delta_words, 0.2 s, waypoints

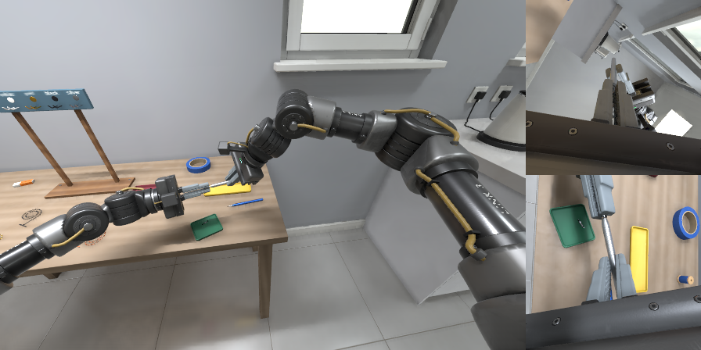R -99 353 463, -57 78 25, -34 -50 80, 9. L -171 363 438, 92 0 39, -16 -91 37, 5. Camera 517, 0 58 81, 100 0 0

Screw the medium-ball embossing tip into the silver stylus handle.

R right 0 tipaway 0 close 9 L down 1 tipaway 28 ccw 1 tipleft 12 close 5
